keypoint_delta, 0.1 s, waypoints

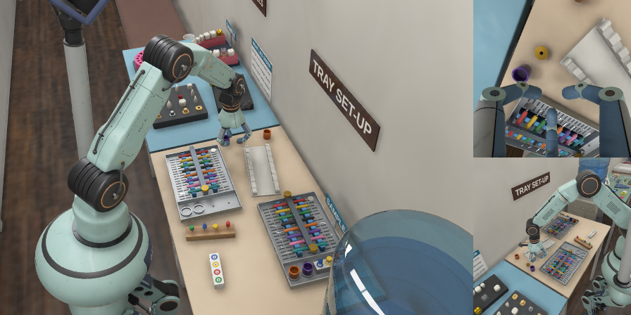R -39 1112 1307, 0 100 0, 33 0 -94, 36, tips 0 -26 132, 22 13 133, -23 13 132. Base. Camera 1168, -1 67 74, 100 2 0

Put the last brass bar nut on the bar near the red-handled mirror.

R521525553500500496502500506t500500500i500501499m500500500 B500500500
